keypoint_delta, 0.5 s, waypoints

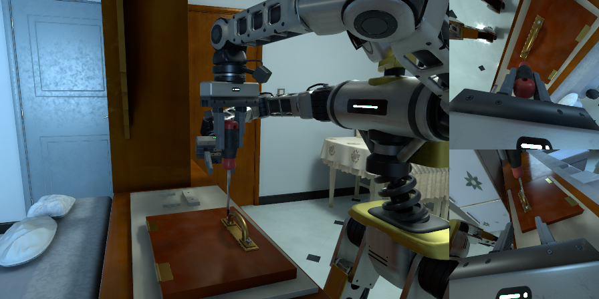R -8 184 763, 16 41 -90, -98 0 -17, 45. L 10 96 624, 0 100 0, -87 0 -49, 33. Base. Camera 298, 0 17 98, 100 0 0

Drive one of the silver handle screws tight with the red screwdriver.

R500500500 L499500502546501504451501493 B500500500
